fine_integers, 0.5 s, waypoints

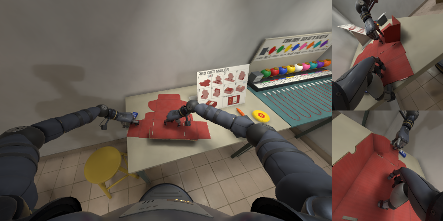R 537 -39 797, 1 0 -100, 16 99 0, 49, tips 15 3 124, 16 90 125, 6 44 73, -10 41 64, -21 40 58. L 532 236 780, 3 -14 -99, -14 98 -14, 29, tips 16 -16 107, 16 -78 108, 6 -43 74, -10 -40 66, -22 -39 60. Base. Head 0 50. Camera 120 1 1442, 65 0 -76, 0 -100 0
53680,-3902,79659,2509,31198,44,4933,1541,255,12444,1620,9006,12525,639,4370,7251,-1031,4059,6449,-2128,3959,5833,53216,23644,78043,-2280,31097,-2228,2924,1625,-1638,10672,1591,-7781,10751,632,-4342,7421,-977,-4009,6603,-2156,-3885,5980,0,0,0,16,8742

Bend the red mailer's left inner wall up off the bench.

53680,-4102,77459,2590,31289,-27,5016,1535,340,12424,1496,9104,12537,641,4373,7222,-948,4008,6389,-2093,3954,5835,53418,22445,77643,-2423,31121,-2175,2954,1624,-1591,10648,1625,-7836,10711,634,-4344,7434,-981,-4010,6528,-2117,-3891,5932,1,0,-7,26,8725
